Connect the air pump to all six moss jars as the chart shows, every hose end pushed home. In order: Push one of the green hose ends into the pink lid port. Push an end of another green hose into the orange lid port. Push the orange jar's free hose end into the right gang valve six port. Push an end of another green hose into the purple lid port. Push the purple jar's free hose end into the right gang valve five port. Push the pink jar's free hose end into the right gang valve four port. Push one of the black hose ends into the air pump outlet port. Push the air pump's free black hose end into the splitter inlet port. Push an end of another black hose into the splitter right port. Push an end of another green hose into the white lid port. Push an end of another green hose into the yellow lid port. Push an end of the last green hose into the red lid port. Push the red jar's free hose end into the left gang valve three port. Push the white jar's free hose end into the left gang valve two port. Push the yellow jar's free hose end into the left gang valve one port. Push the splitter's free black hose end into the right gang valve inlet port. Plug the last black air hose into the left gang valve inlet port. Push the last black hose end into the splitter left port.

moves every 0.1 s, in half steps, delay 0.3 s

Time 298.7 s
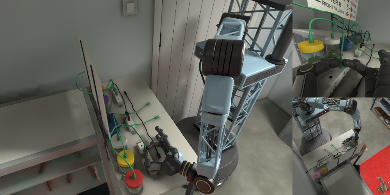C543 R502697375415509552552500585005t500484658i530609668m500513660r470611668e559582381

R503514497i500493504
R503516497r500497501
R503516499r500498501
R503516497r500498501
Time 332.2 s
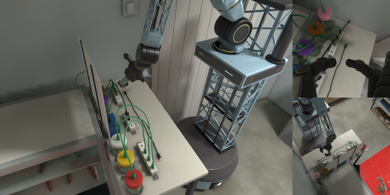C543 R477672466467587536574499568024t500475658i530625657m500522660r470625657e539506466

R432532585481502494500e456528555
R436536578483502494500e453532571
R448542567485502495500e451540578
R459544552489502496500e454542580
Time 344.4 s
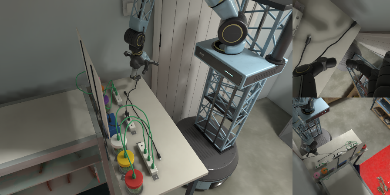C543 R495685499512597519556478580024t500475658i530624658m500522660r470624657e528513516

R504488493509444497500
R504488495511444497500
R503490497509444497500
R499494502508444496500
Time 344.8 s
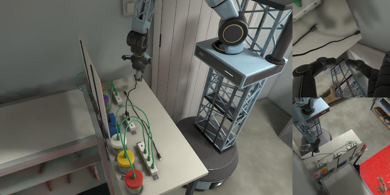C543 R495682498506595529518470594024t500475658i530624658m500522660r470624657e529512511

R497498508503444497500
R493502515499444496500
R491506520498446493500
R489508526499446491500
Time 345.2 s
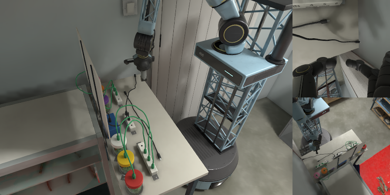C543 R496680497495593535479464591024t500475658i530624658m500522660r470624657e531509507

R489510528497446489500
R488510530497446489500
R485510531497446489500
R486510529499446489500
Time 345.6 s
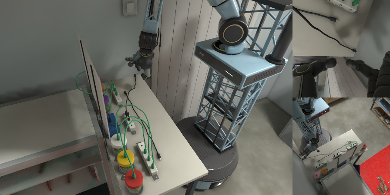C543 R493681501486594531443467575024t500475658i530624658m500522660r470624657e533508510

R487510527501446490500e501506530
R487510527504444489500e499508529
R486512529504444489500
R486512529506446489500
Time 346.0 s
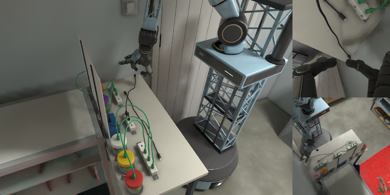C543 R491684507483596524416473547024t500475658i530624658m500522660r470624657e534509516

R484512528506446489500
R484514528506448489500
R485520531506452489500
R488530536506458489500
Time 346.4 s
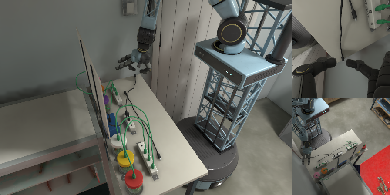C543 R488686513482596519402480508024t500475658i530624658m500522660r470624657e533510521

R487538538504466489500e472534527
R488540536502478488500
R490536530499488489500
R495522515
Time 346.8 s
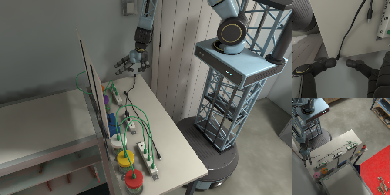C543 R485690519483597517404488473024t500475658i530624658m500522660r470624657e530514523

hold
hold
hold
hold
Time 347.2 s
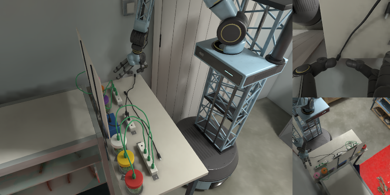C543 R483698525488598516408495462024t500475658i530624658m500522660r470624657e525520528

hold
hold
hold
hold
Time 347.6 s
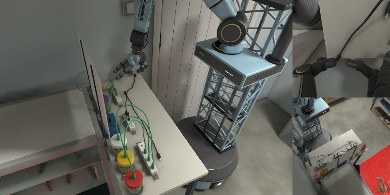C543 R483698525488598516407495463024t500475658i530624658m500522660r470624657e525520528

hold
hold
hold
hold
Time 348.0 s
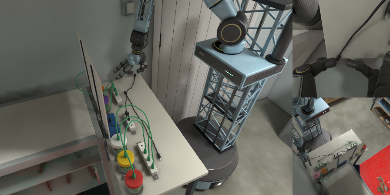C543 R483698525488598516407495463024t500475658i530624658m500522660r470624657e525520528

hold
hold
hold
hold
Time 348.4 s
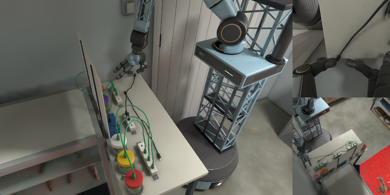C543 R483698525488598516407495463024t500475658i530624658m500522660r470624657e525520528

hold
hold
hold
hold
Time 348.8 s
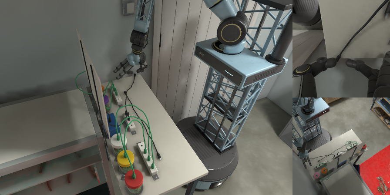C543 R483698525488598516407495463024t500475658i530624658m500522660r470624657e525520528

hold
hold
hold
hold
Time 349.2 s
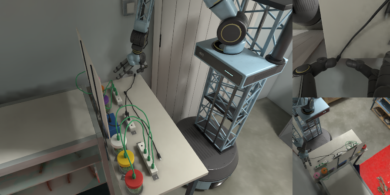C543 R483698525488598516407495463024t500475658i530624658m500522660r470624657e525520528

hold
hold
R500514513500496500500t500498500m500503500
R499526523500494500500
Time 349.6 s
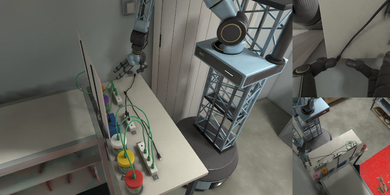C543 R483698525488598516407495463024t500475658i530624658m500522660r470624657e525520528

R499532527500494500500
R497526522500494500500
R501524515
R500522513500496500500
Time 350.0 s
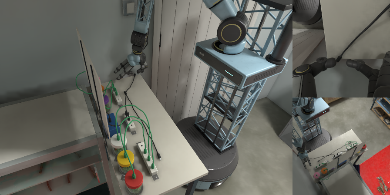C543 R483700527488598515408495460027t500474658i530624658m500524660r470624657e524522529

R500520506
R499514502
R500506500
R500502500
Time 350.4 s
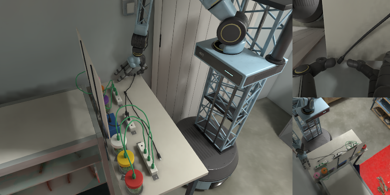C543 R482706531487598515410495457028t500473658i530624658m500525660r470624657e521526532

R500500500
hold
Rt500503500m500498500
Rt500506500m500495500
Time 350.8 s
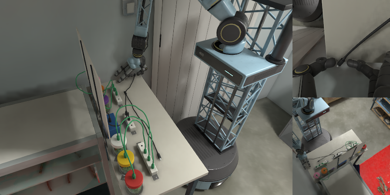C543 R483708531487598515410495457028t500473658i530624658m500525660r470624657e520528534

Rm500495500
Rm500495500
Rt500503500m500495500
Rt500503499m500495500
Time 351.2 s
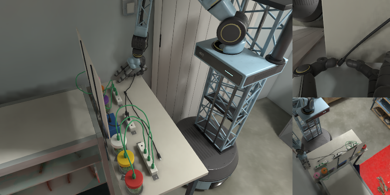C543 R482708531487598515410495457022t500477658i530624658m500522660r470624657e520528534

Rt500503499m500495500
Rt500504499m500495500
Rt500504500m500495500
Rt500499500m500499500
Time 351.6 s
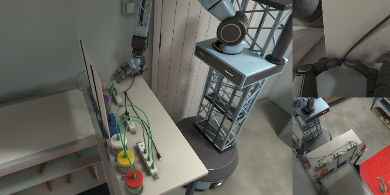C543 R482708531487598515410495457013t500480658i530624658m500517660r470624657e520528534

Rt500505496i500499501m500491494r500497503
Rt500511493i500495504m500481488r500493506
Rt500515490i500492507m500476484r500493506
Ri500492507r500492506
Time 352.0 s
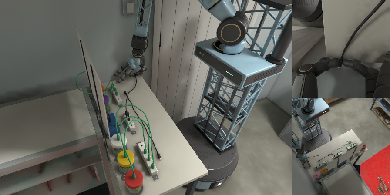C543 R482708531487598515410495457008t500482658i530624658m500514661r470624657e520528534

Rt500516490i500492506m500476484r500492506
Ri500492506r500492506
Ri500493505r500492505
Rr500492505
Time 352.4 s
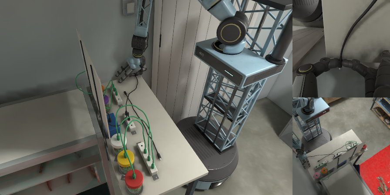C543 R482708531487598515410495457005t500483657i530617664m500512659r470616664e520528534

R503498499503502499500t500516490r500492505
R504480489501508498500i500495503r500492505e508484484
R504460474498516499500r500493504
R502446456497528503500
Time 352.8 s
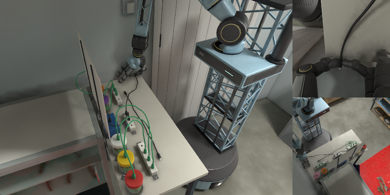C543 R482707531486598514410494457005t500483657i530612667m500512660r470606671e520528534

R500446443494538504500
R497456434494548506500
R496466431493554508500
R494474429493554508500m500475483r500498500
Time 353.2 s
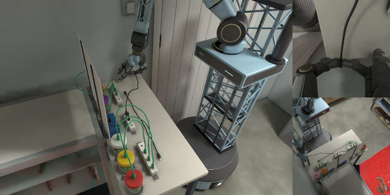C543 R483699525487598515405492471005t500484657i530602674m500512660r470599675e524522530

R494480430492554510500
R494480430494554511500r500498501
R494480429496554511500
R494480429498554512500
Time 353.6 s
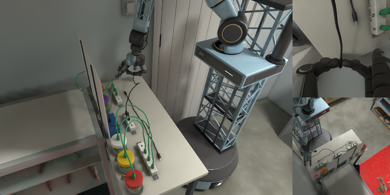C543 R482692510487598515401486509005t500484657i530602674m500512660r470597675e526516521

R493480432498554512500
R493480432498554512500
R492482434498552512500
R491484438497550514500
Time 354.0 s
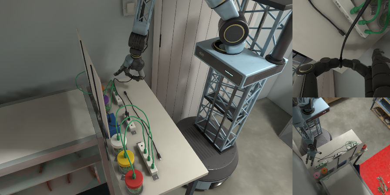C543 R481688496485597518414479547005t500484657i530602674m500512660r470596676e526513508

R491484444494550517500
R490484454493546521500
R489486463490542522500
R489490471490538524500
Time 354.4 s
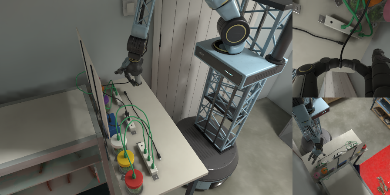C543 R479684483484596522440473575005t500484657i530602674m500512660r470596676e527511496

R489492475492534525500
R491494478494530525500
R490494480496528524500
R489494484496528524500
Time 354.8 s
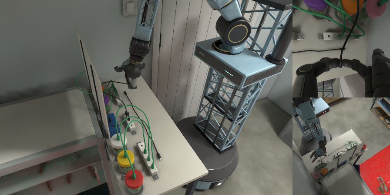C543 R476682476475594522470471591005t500484657i530601674m500512660r470596676e530509485

R487494481497530527500e495508477
R489494477500534532500
R488494473501536534500
R486494472502534537500
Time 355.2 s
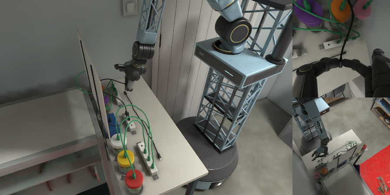C543 R474680472465590525495472596005t500484657i530601674m500512660r470596676e532509477

R486498478505524542500e470538456
R491504482507512549500e459552453
R494508487504498552500
R495510490501484553500
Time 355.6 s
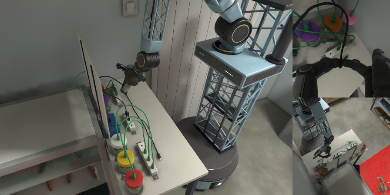C543 R471679467451580536525473593005t500484657i530601674m500512660r470596676e529512469

R497512495500476551500
R498516499499474548500
R498518499497474547500e438614446
R497520501496476545500e453624421
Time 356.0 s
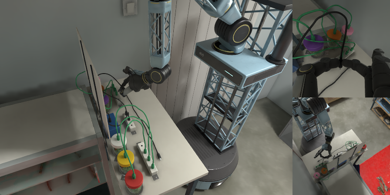C543 R469680465426558535530482594004t500484657i530601674m500512660r470596676e521524460

R494524500496478543500e456632422
R487532500495482540500e453638444
R482542504495484534500
R478544508497488527500
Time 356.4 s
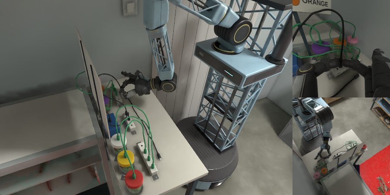C543 R468683464407532519517492598004t500484657i530601674m500512660r470596676e510544449

R482540504497492520500
R489526503498496512500
hold
hold
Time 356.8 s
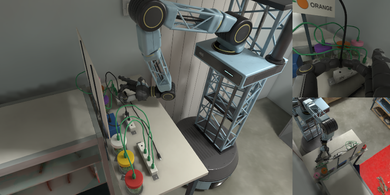C543 R464690464401512509509498600004t500484657i530601674m500512660r470596676e501569441

R501500503
hold
hold
hold
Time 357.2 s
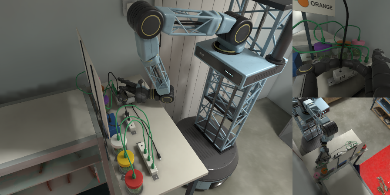C543 R463693464401509507507500600004t500484657i530601674m500512660r470596676e499577441

R497498501
hold
hold
hold
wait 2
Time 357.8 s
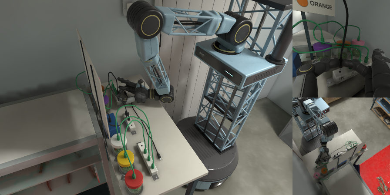C543 R462693465401509508507500600004t500484657i530601674m500512660r470596676e499577441

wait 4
R500506500502500501500
R500512500504500501500
R501512498
R501510498
R500510500
R499510502
R500508500
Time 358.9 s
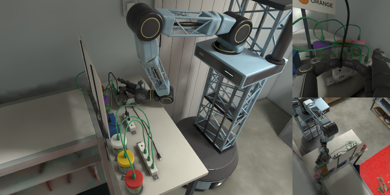C543 R462694464401508508507498600004t500484657i530601674m500512660r470596676e499579440

R500508500t500515491m500474481r500499500
hold
hold
hold
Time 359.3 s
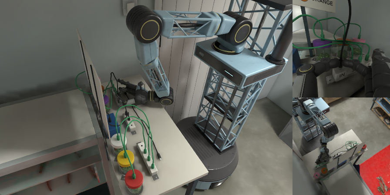C543 R462696464401508508508498600004t500484657i530601674m500512660r470596676e499581440

R502506501
R503510499
R504514499
R504518499
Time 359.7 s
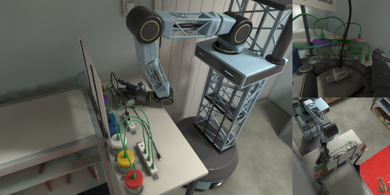C543 R462697464401508508508498600004t500484657i530601674m500512660r470594676e499581440

R504520499
R504520499t500515490m500475482
R504520499
hold
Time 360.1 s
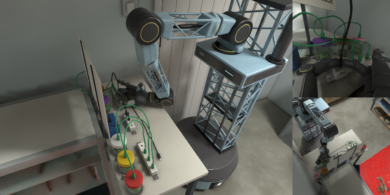C543 R463698464401507508508497600004t500484657i530601674m500512660r470595676e498583440

hold
hold
hold
R506510502t500514491i500506497m500477484
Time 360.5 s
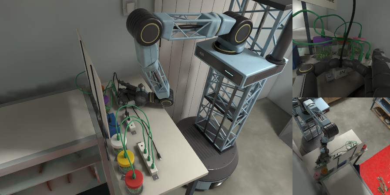C543 R463698464401507508508495600005t500484657i530601674m500512660r470594676e498584440

R506500500t500507497i500503498m500489494
R506498500t500500499i500499500m500499500
R511494499496500501500t500499500i500496502m500501500
R527486496497500497500i500499501
